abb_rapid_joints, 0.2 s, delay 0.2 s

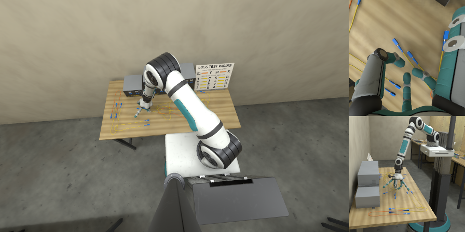R joints -37 60 95 -123 -14 -88, 513 406 52, 11 34 -94, -31 -88 -35, 24, tips 0 -20 133, 113 -37 129, 12 16 133, -12 17 133, -113 -37 129. Torso joints 867. Base. Camera 3 185 950, 41 -3 -91, -8 -100 0
MoveAbsJ [-36.9,59.6,95.3,-122.9,-14.2,-88.3], vmax, fine, tool0;
g_MoveTo 24.1;
Set_thumb [0.0,-20.0,133.0];
Set_index [113.0,-36.5,129.0];
Set_middle [11.6,16.3,132.7];
Set_ring [-11.5,16.6,132.9];
Set_little [-113.0,-36.7,129.0];
Set_torso [866.6];
Set_base [0.0,0.0,0.0];

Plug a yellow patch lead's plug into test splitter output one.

MoveAbsJ [-36.2,61.2,91.1,-139.5,-17.7,-77.3], vmax, fine, tool0;
Set_thumb [0.0,-20.4,133.0];
Set_index [113.6,-36.6,128.4];
Set_middle [12.1,16.9,132.7];
Set_ring [-12.1,16.4,132.6];
Set_little [-113.1,-36.8,128.7];
Set_base [0.0,0.2,0.0];
